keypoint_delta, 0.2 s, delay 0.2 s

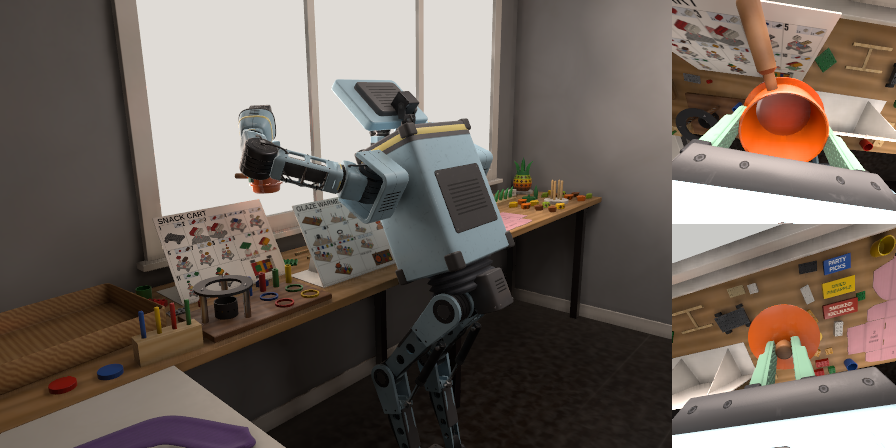R 203 242 2262, 0 100 0, 75 0 66, 21. L -253 218 1722, 0 100 0, 79 0 61, 98. Base. Camera 584, -1 22 97, 100 4 0

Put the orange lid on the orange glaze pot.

R500499499503501504496501497 L500499499495500497504500504 B495516500
